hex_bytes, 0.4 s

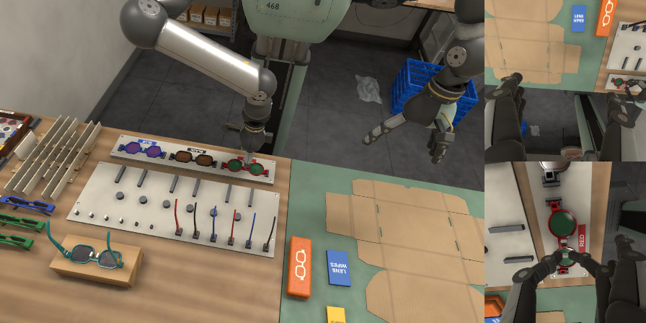R 79 758 600, 0 100 1, 17 -1 99, 7, tips 0 -13 144, 23 82 144, 0 12 146, -23 78 145. L 401 488 448, 0 100 0, -99 0 16, 126, tips 0 76 145, 23 -74 147, 0 -74 147, -23 -74 147. Base. Camera 815, 6 79 61, 100 -8 0

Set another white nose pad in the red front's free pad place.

7F78128D4800800800FFF800800800800800800800800800800800800800800800800800800000800800800800800800800800800800800800800800800
